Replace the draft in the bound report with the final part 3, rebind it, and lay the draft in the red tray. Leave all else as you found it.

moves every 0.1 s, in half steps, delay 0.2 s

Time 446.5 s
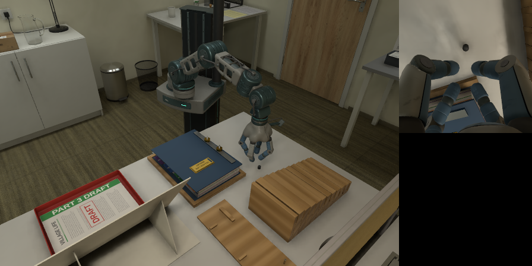C536 R553691473500600500453500412034t500474657i526500657m500526657r475500657e511609529

hold
hold
R498498498
hold
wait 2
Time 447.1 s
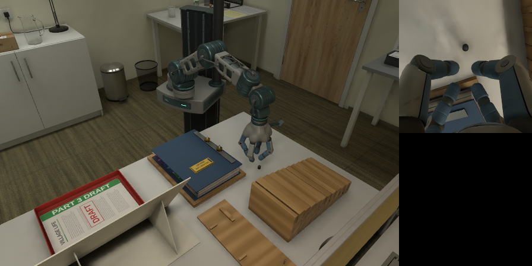C536 R553691473500600500453500412034t500474657i526500657m500526657r474500658e511608529

R504504501
R509510502
R515520505
R522530508
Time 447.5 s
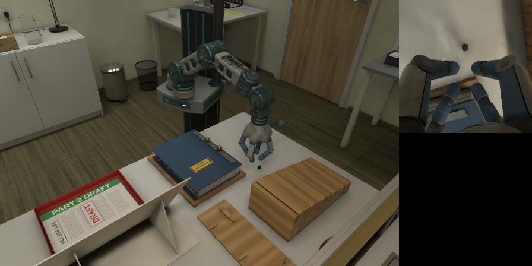C536 R553692472500600500453500412034t500474657i526500657m500526657r474500658e511609529

R526536509
R526540509
R520540506
R513538504
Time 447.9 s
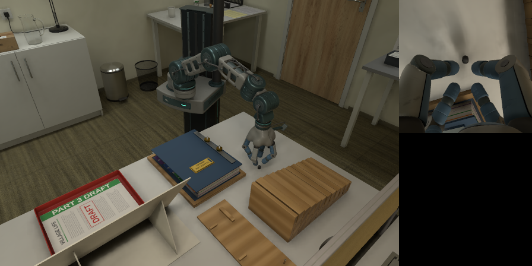C536 R558698474500600500453500412034t500474657i526500657m500526657r474500658e514611528

R507530503
R502524502
R500518500
R498514500
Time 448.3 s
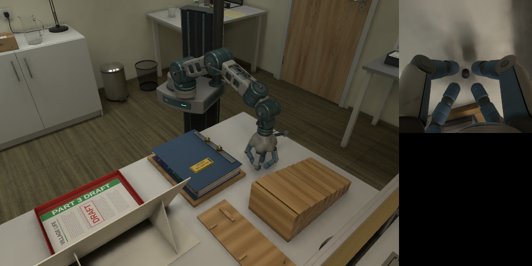C536 R560706475500600500453500412034t500474657i526500657m500526657r474500658e517615528

R498508500
R500504500
hold
Rt500505500i495500500m500495500r505500500
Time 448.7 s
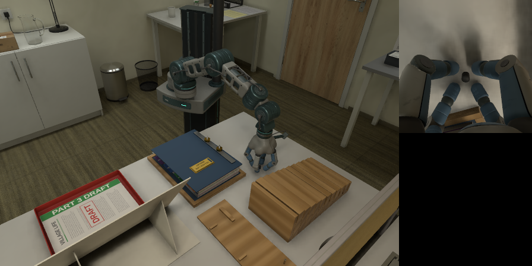C536 R560708475500600500453500412034t500474657i526500657m500526657r474500658e518617527

hold
Rt500505500r505500500
Rt500505500i495500500m500495500r505500500
Rt500505500i495500500m500495500r505500500
Rt500505500i495500500m500495500r505500500
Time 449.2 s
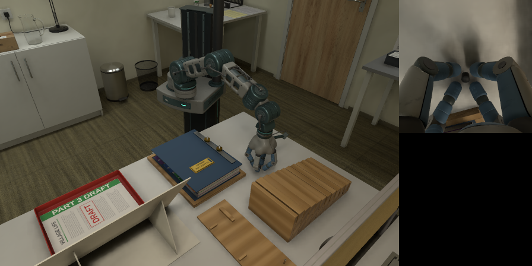C536 R560708475500600500453500412025t500478658i522500657m500522657r478500658e518617527

Rt500505500i495500500m500495500r505500500
Rt500505500i495500500m500495500r505500500
Rt500505500i495500500m500495500r505500500
Rt500501500i497500500m500499500r503500500
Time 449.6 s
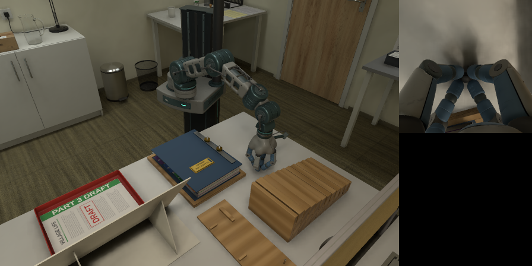C536 R560708475500600500453500412014t500484658i517500657m500517657r484500658e518617527

Rt500504497i493500496m500493496r507500496
Rt500509495i487500492m500486492r514500492
Rt500512493i482500489m500481489r518500489
Rm500483490
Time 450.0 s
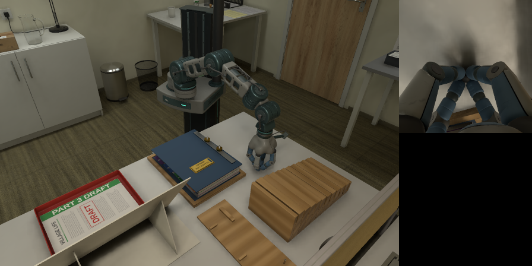C536 R560708475500600500453500412010t500486658i514500658m500515658r486500658e518617527

hold
hold
R500496500
R500492500
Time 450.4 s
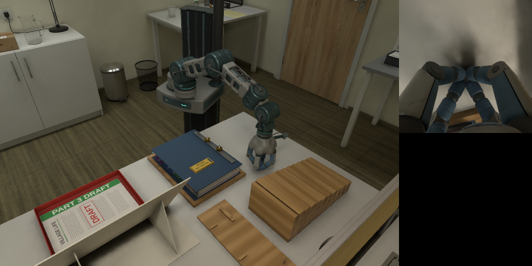C536 R560708475500600500453500412008t500487657i513500657m500514657r487500657e518617527

R496484503
R493476503
R479466508
R466456513
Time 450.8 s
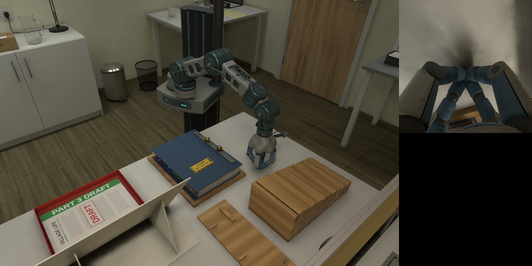C536 R560706475500600500453500412008t500487657i513500657m500514657r487500657e517616527

R447448520
R434442527
R425438531
R421438532
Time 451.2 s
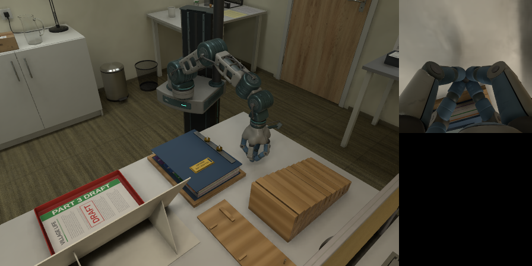C536 R552697478501600499453500412008t500487657i513500657m500514657r487500657e511607531

R417442532
R415448533
R411458536
R409470536
